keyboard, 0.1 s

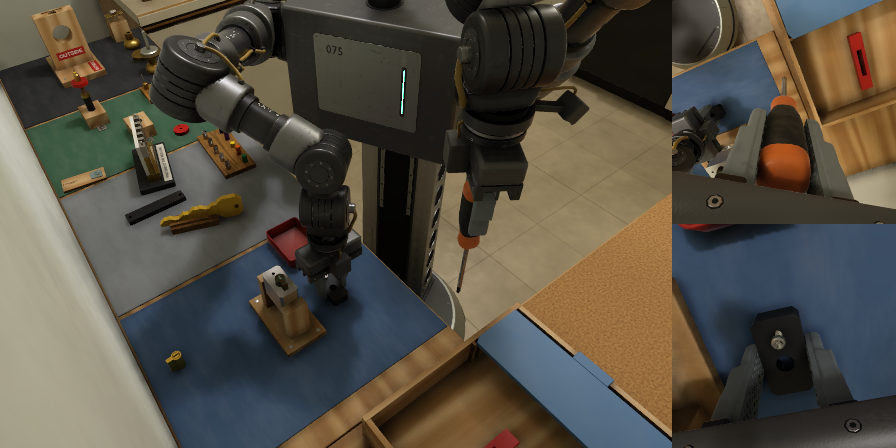R -42 769 579, 0 100 0, 81 0 58, 34. L 147 438 432, 0 100 0, 0 0 -100, 29. Base. Camera 1689, -3 72 69, 100 4 0

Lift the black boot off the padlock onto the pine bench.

R> z13 L> x29
